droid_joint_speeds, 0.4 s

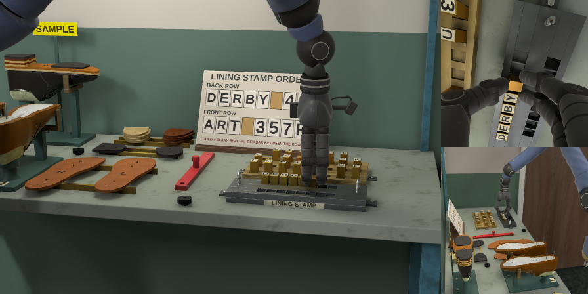R joints 5 130 -49 108 -36 26 -78, 390 -865 851, 5 -1 -100, -100 0 -5, 13, tips 0 -19 176, 15 16 177, -15 17 178. Torso joints 531. Base. Camera -1084 -784 1294, 96 7 -25, 7 -100 -1

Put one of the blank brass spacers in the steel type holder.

[0.00, 0.00, 0.00, 0.00, 0.00, 0.01, 0.00, 0.93, 0.000, -0.010, 0.003, 0.000, 0.005, 0.002, 0.000, 0.009, 0.003, 0.000, 0.000, 0.000, 0.000]
